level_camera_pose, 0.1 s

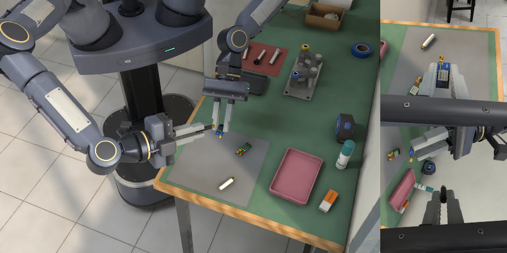R -16 689 573, 87 20 44, 1 -92 39, 9. L 41 772 653, -17 69 -70, -94 10 33, 19. Camera 863, -4 76 65, 100 5 0
R496672393587520544501408539009 L510693413483569430406510533019

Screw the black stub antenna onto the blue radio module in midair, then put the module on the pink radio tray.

R496672393588520544501408539000 L515690413473566430413515547000
